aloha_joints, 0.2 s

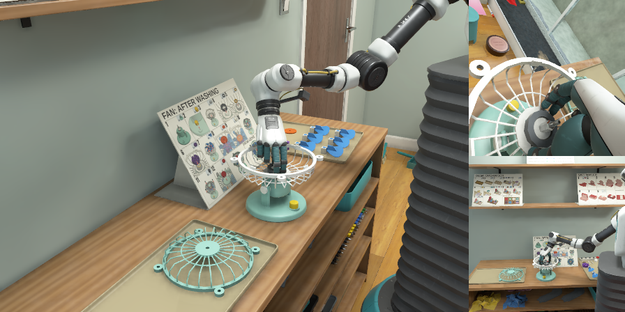R joints 38 16 61 45 -83 -63, 575 -278 126, 0 0 -100, 56 83 0, 57, tips 15 11 125, 24 83 126, 6 82 126, -10 40 66, -21 39 60. Torso joints 455. Base. Camera 1295 485 627, -55 -73 -41, -79 61 -2
[0.655, 0.274, 1.073, 0.791, -1.441, -1.099, 0.59, 0.015, 0.011, 0.125, 0.024, 0.083, 0.126, 0.006, 0.082, 0.126, -0.010, 0.040, 0.066, -0.021, 0.039, 0.060, 0.455, 0.000, 0.000, 0.000]

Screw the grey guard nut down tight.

[0.693, 0.275, 1.015, 0.810, -1.479, -1.191, 0.59, 0.015, 0.010, 0.125, 0.024, 0.083, 0.126, 0.006, 0.082, 0.126, -0.010, 0.040, 0.066, -0.021, 0.039, 0.059, 0.455, 0.000, 0.000, 0.000]
